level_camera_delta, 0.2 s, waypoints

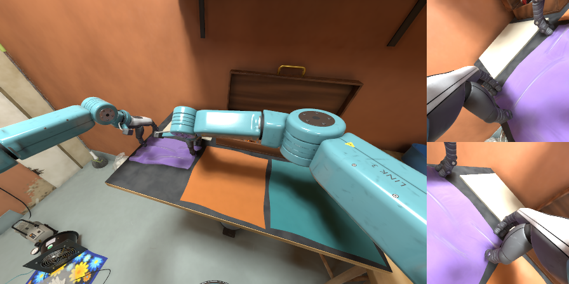R -75 412 407, -1 100 -1, 15 2 99, 42, tips 15 20 124, 21 75 125, 4 80 125. L -274 411 459, 0 100 2, -42 2 -91, 47, tips 15 -15 125, 21 -76 126, 4 -77 125. Base. Head -3 43. Camera 426, 0 68 73, 100 0 0

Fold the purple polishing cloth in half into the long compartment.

R500502500499500500480t501513498i500492499m500494499 L500504500500500500476t501484498i500510499m500506499 B500500500 E500499
